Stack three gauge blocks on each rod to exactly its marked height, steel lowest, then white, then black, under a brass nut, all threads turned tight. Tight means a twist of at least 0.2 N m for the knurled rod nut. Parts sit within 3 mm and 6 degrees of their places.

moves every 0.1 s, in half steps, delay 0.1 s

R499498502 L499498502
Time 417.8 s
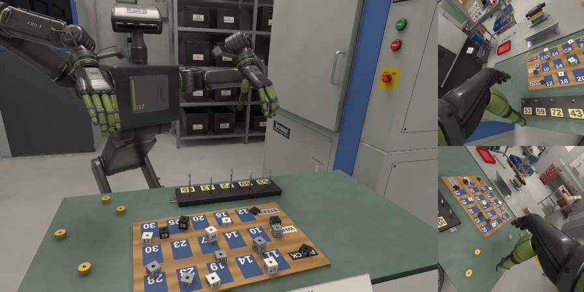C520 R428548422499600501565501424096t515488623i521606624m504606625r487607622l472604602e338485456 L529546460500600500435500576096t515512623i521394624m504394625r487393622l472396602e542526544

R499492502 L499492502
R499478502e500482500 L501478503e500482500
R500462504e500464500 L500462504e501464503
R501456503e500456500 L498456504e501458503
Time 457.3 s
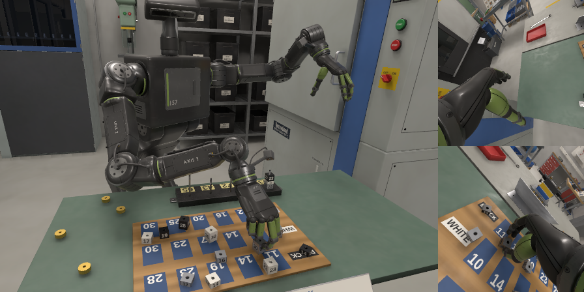C520 R529609387500600500555500416030t515525624i524569625m506569625r490540566l479539560e441580415 L599536488500600500429500570096t515512623i521394624m504394625r487393622l472396602e572523573

R497510501t500503500i500495500m500496500r500500501l500499500
Ri500496500m500496500
Rt500497501m500497501l500500501
Ri500496500m500496500
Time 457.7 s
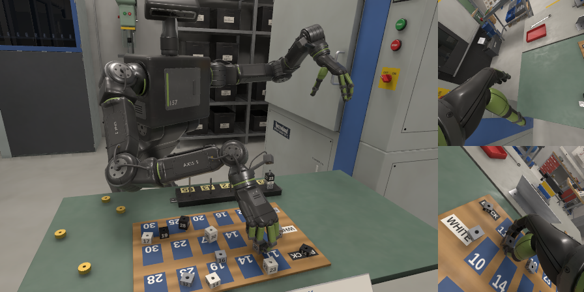C520 R529612387500600500555500416023t515528624i524566625m506566625r491540566l479539560e441581416 L599536488500600500429500570096t515512623i521394624m504394625r487393622l472396602e572523573

Rm500496500
Rt500506499i500499500m500498499r500500499l500500499
Rt501513497i499497499m500497498r500500497l500500497
Rt501520495i499494498m500494497l501500497
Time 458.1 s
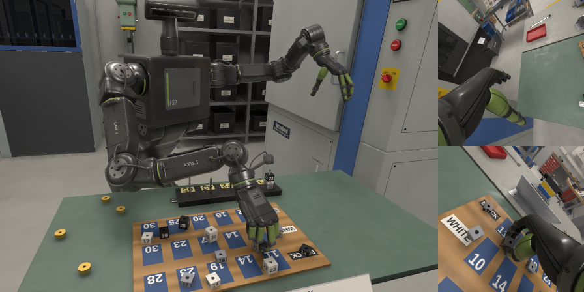C520 R529612387500600500555500416022t515527624i524563625m506563625r491540566l479539560e441581416 L599536488500600500429500570096t515512623i521394624m504394625r487393622l472396602e572523573

Rt501517495i499492497r500500497
R498494499t501517495i499490497m499491497r500500497l501501497
R497482501
R496466509r499500497
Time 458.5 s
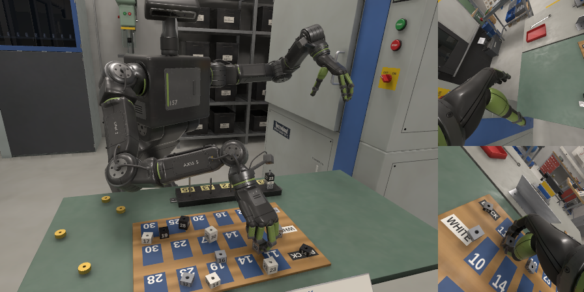C520 R529611387500600500555500416019t515529624i524563625m506564625r491540562l479540556e441581416 L599536488500600500429500570096t515512623i521394624m504394625r487393622l472396602e572523573

R490450535500504500500r499500497l500500498
R483440563500510500500e509498500
R479440583500512500500r500501497l500500498
R477446593500512500500
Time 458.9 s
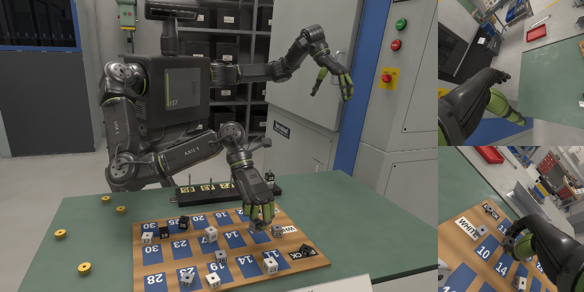C520 R526601397500600500551500414019t515529624i524563625m506563625r490540559l479540553e442580415 L599537488500600500429500570096t515512623i521394624m504394625r487393622l472396602e572523573

R477452598500514500500
R480454595500514500500r500501498l500501499e532482498
R486464578500508500500e521418439
R485476553501506503500e513390419
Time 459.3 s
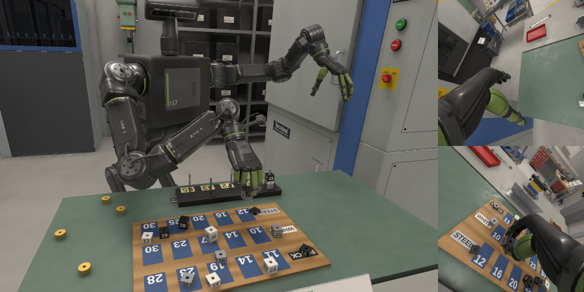C520 R523590419501600499543499410019t515529624i524563625m506563625r490541557l478541552e448574413 L599536488500600500429500570096t515512623i521394624m504394625r487393622l472396602e572523572

R482484540501508503500r500502499l500501499e516398441
R486482542502508501500e523412462
R487478554502508501500e536404473
R482472578502510501500e554380484
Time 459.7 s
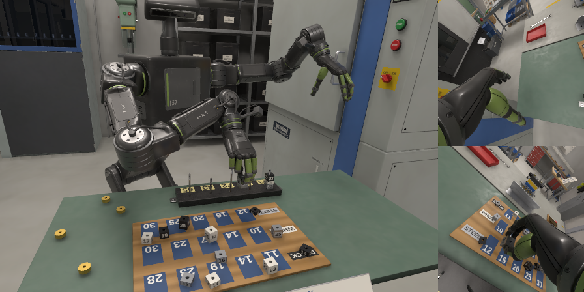C520 R520587427500600500538499407019t515529624i524563625m506563625r490543556l478542551e451558405 L599536488500600500429500570096t515512623i521394624m504394625r487393622l472396602e573522572

R477470593502512501500e571372506
R474474599500512500500e576384526
R477482589500512500500e570414539
R483496563502510501500e551446536
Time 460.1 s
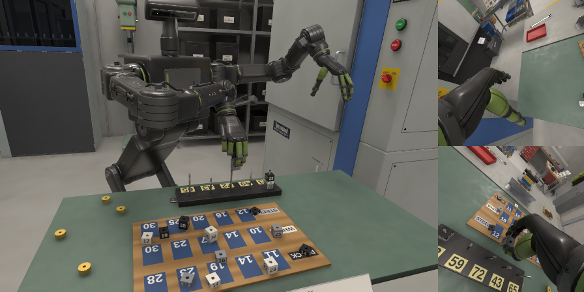C520 R515582446501600499530499405019t515529624i524563625m506563625r490543556l478542551e465533406 L599537488500600500429500570096t515512623i521394624m504394625r487393622l472396602e572523572

R489504537e530468526
R493504514502502501500
R496500503
hold
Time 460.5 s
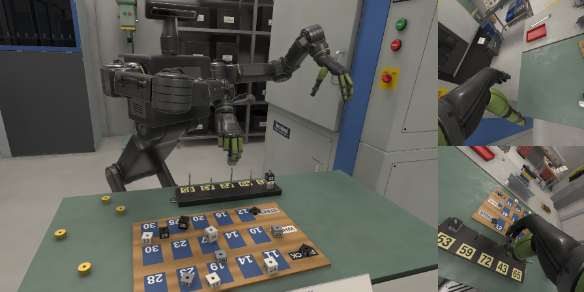C520 R514583453500600500526500403019t515529624i524563625m506563625r490543556l478542551e473525411 L599537488500600500429500570096t515512623i521394624m504394625r487393622l472396602e572522573

hold
hold
R498506499e504496506
R498514499e503494504
R500516500e505492507
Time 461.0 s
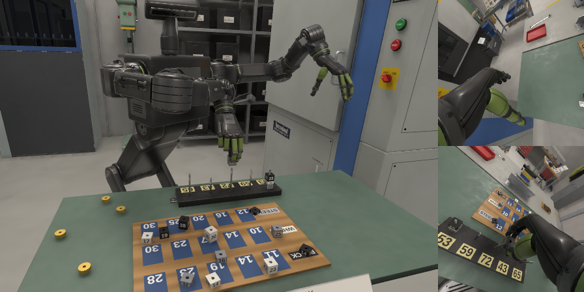C520 R514584453500600500526500403019t515529624i524563625m506563625r490543556l478542551e473525411 L599536488500600500429500570096t515512623i521394624m504394625r487393622l472396602e572523572

R500514500e505488504
R498524499e505488504
R497538501e509494509
R497554501e510512507
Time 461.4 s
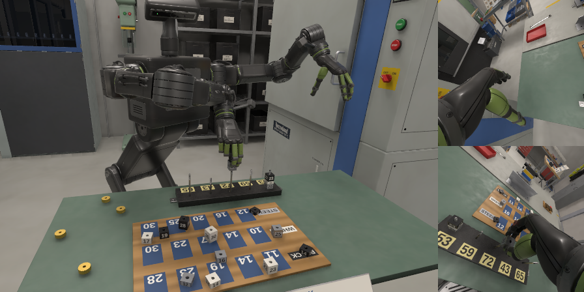C520 R514588453500600500526500403019t515529624i524563625m506563625r490543556l478542551e474523412 L599536488500600500429500570096t515512623i521394624m504394625r487393622l472396602e573523572

R498562499e511530510
R498566499
R497558501
R497540501
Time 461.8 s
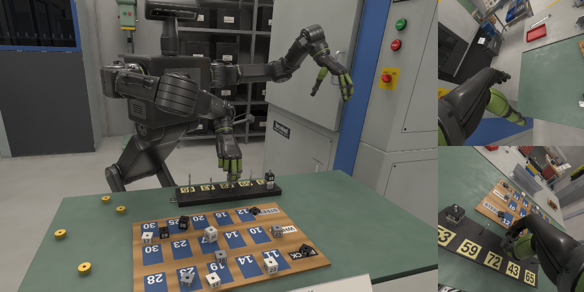C520 R514604453500600500526500403019t515529624i524563625m506563625r490543556l478542551e476530414 L599537488500600500429500570096t515512623i521394624m504394625r487393622l472396602e573523572

R497522501t501513497i499493498m500493498
R497508501t500504499i500498499m500498499
Rt500499500i500501500m500501500
Rt500497500i500503500m500503500
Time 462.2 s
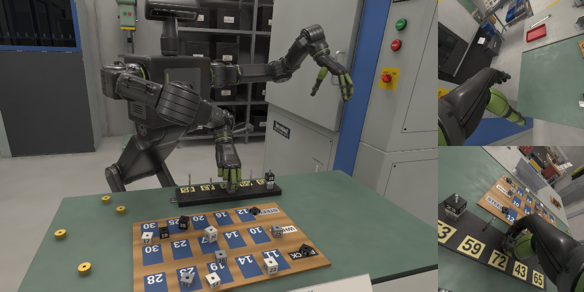C520 R514608453500600500526500403020t515529624i524564625m506564625r490543556l478542551e476533414 L599536488500600500429500570096t515512623i521394624m504394625r487393622l472396602e573523572

Rt500495500i500505500m500505500
Rt500494500i500507500m500507500r500498504l500498504
Rt500496500i500505500m500505500l500499503
Rr500498507l501498506
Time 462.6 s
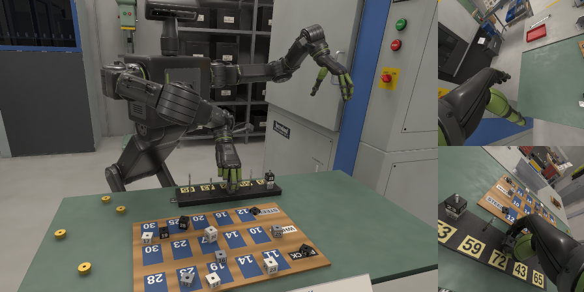C520 R514608453500600500526500403029t515524624i524568625m506569625r490543556l478541551e476533414 L599536488500600500429500570096t515512623i521394624m504394625r487393622l472396602e573523572

Rr500500504
Rr500500503l500500503
R498498499r500500502l500500502
Rl500500502
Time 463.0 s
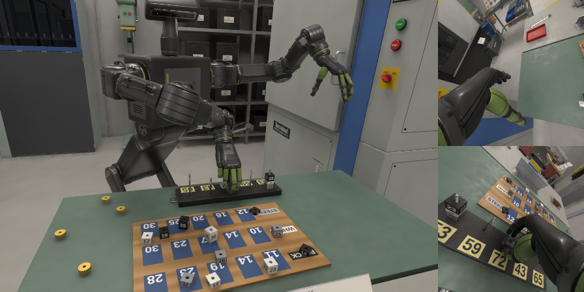C520 R514608453500600500526500403034t514522624i524571625m506572625r490541563l478540558e476533414 L599536488500600500429500570096t515512623i521394624m504394625r487393622l472396602e573523572

Rr500500502
hold
Rr500500502
R498496499r500499501
R497480501
R496460500
R496432498e495454493 Le500502500
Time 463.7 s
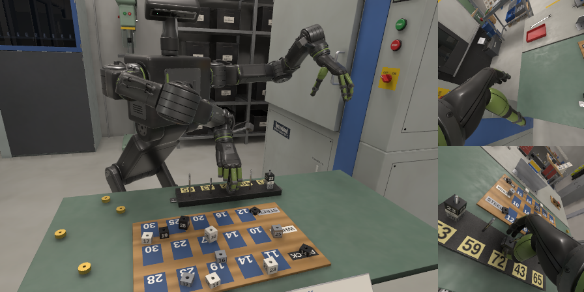C520 R514607453500600500526500403034t514522624i524571625m506572625r490540566l478540559e476532414 L599536488500600500429500570096t515512623i521394624m504394625r487393622l472396602e573523572

R495410491500498500500
R492412467500496500500
R488430438500494500500e442432460
R485458412500492500500e424432456
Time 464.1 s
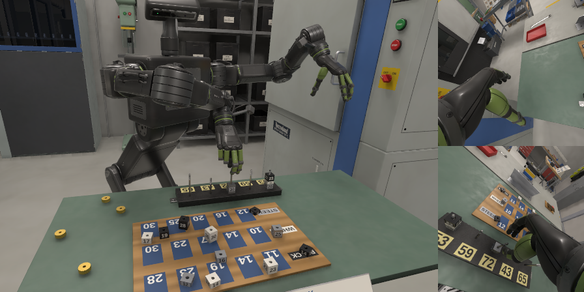C520 R513590450500600500527500404034t514522624i524571625m506572625r490540566l478540559e471521410 L599537488500600500429500570096t515512623i521394624m504394625r487393622l472396602e573523572

R481482397500492500500e410460452
R481502393500492500500e406490452
R483512394500492500500e409514458
R483518394498494499500
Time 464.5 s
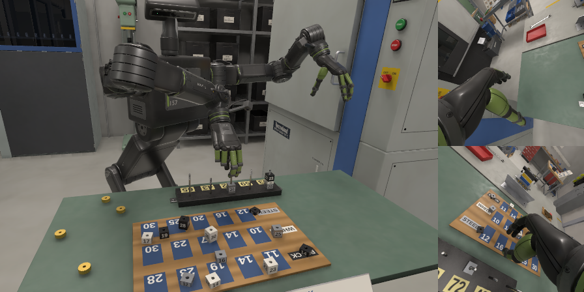C520 R510585429500600501533501406034t514522624i524571625m506572625r490540566l478540559e452512400 L599536488500600500429500570096t515512623i521394624m504394625r487393622l472396602e573523572

R482522395498494499500
R482528395500492500500
R484530396500492500500
R483532398498492499500e444518491
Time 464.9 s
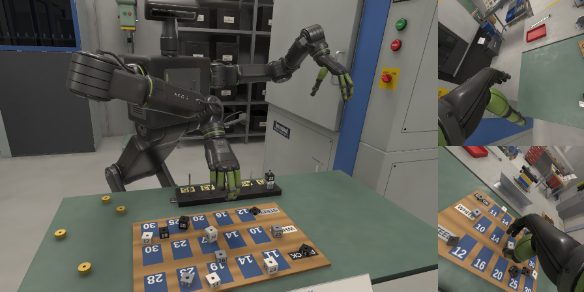C520 R507591406500600501538501408034t514522624i524571625m506572625r490540566l478540559e434516393 L599536488500600500429500570096t515512623i521394624m504394625r487393622l472396602e573523572

R482534400498492499500e452514494
R483534398498494499500e460516496
R485536399500494500500e466522497
R485536404500492500500e479516498
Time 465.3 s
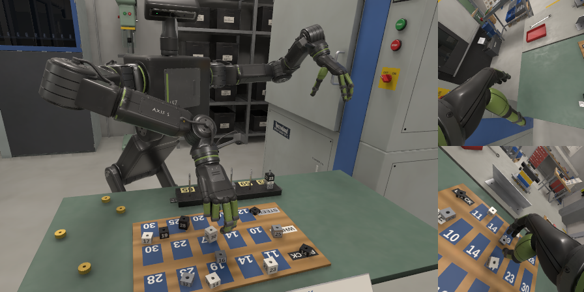C520 R503599380500600500544500410034t514522624i524571625m506572625r490540566l478540559e421521391 L599536488500600500429500570096t515512623i521394624m504394625r487393622l472396602e573523572

R484536410498492499500
R490524430
R492516456501498498500
R496506480
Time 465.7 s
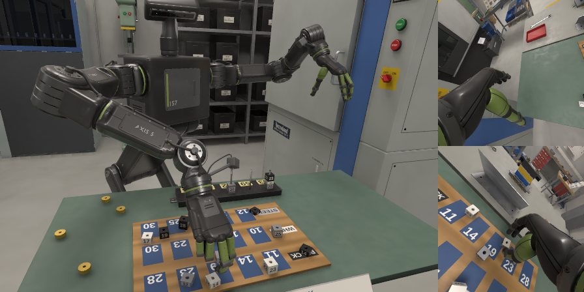C520 R501607363500600500549500413034t514522624i524571625m506572625r490540566l478540559e419524391 L598536488500600500429500570096t515512623i521394624m504394625r487393622l472396602e573523572

hold
R499498502498500499500
hold
hold
